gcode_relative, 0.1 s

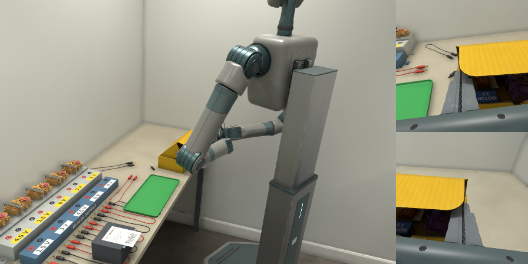R 515 22 109, 87 35 -36, 36 -93 -5, 2. L 431 206 107, 84 40 -36, 45 -89 5, 2. Base. Camera -668 1284 860, 62 -69 -38, -72 -69 7

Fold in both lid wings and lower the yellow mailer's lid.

T1 G91 G1 X-0.6 Y0.1 Z-1.6 A0.2 B-0.4 C0.0 S0.4
T2 G91 G1 X-0.1 Y-0.2 Z-1.0 A0.1 B-0.6 C0.0 S0.1
